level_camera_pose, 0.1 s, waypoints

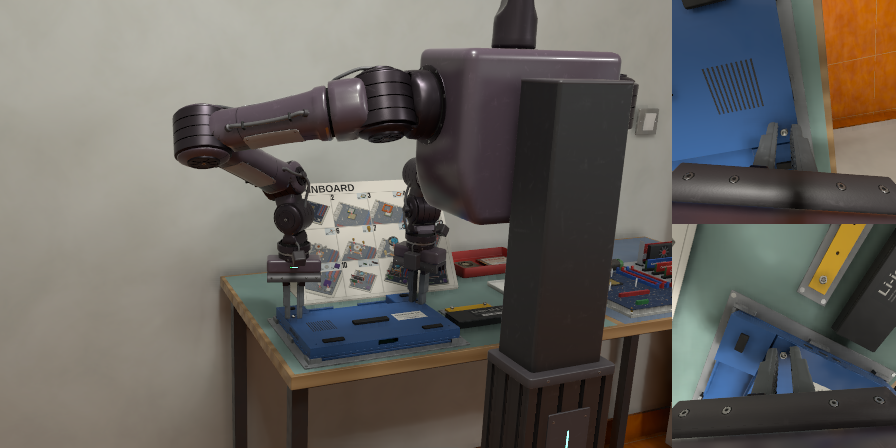R 198 525 1456, 0 100 1, 80 0 -60, 13. L -77 525 1347, 0 100 0, -100 0 -9, 14. Base. Camera 570, 1 24 97, 100 -2 0
R550631614500600501580500440013 L481631587500600500400500491014 B500500500

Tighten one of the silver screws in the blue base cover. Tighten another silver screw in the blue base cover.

R549631614500600500597500477000 L481631587501600500412500452000
